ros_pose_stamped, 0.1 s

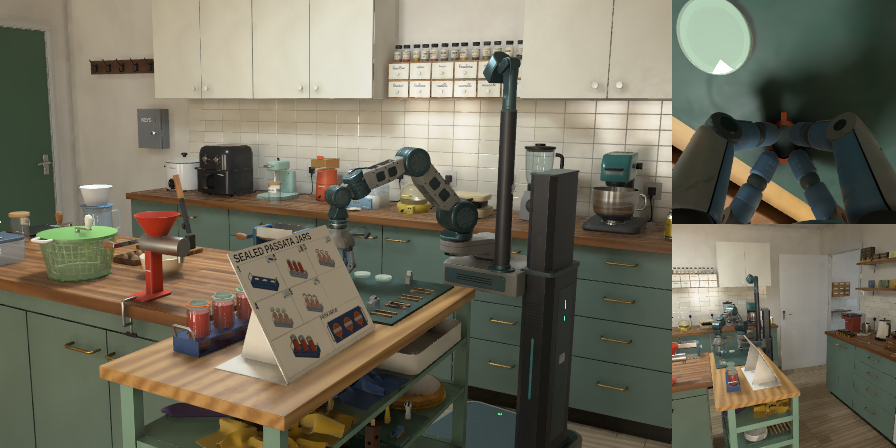R 326 560 27, 0 0 -100, -10 100 0, 21, tips 0 -20 157, 20 0 156, 0 20 157, -21 0 156. Base. Camera -1076 2258 578, 63 -76 -17, -77 -64 1
pose: {position: {x: 0.3261, y: 0.5598, z: 0.0267}, orientation: {x: -0.048, y: 0.999, z: 0.002, w: 0.001}}
gripper: {position: 0.0209}
thumb: {thumb_x: 0.0000, thumb_y: -0.0201, thumb_z: 0.1565}
index: {index_x: 0.0200, index_y: 0.0000, index_z: 0.1563}
middle: {middle_x: 0.0000, middle_y: 0.0198, middle_z: 0.1565}
ring: {ring_x: -0.0211, ring_y: 0.0000, ring_z: 0.1558}
base: {forward: 0.0000, left: 0.0000, turn_left: 0.000}

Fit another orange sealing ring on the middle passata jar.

pose: {position: {x: 0.3149, y: 0.5556, z: 0.0415}, orientation: {x: -0.092, y: 0.995, z: 0.024, w: 0.014}}
gripper: {position: 0.0059}
thumb: {thumb_x: 0.0000, thumb_y: -0.0181, thumb_z: 0.1557}
index: {index_x: 0.0159, index_y: 0.0000, index_z: 0.1546}
middle: {middle_x: 0.0000, middle_y: 0.0158, middle_z: 0.1548}
ring: {ring_x: -0.0179, ring_y: 0.0000, ring_z: 0.1550}
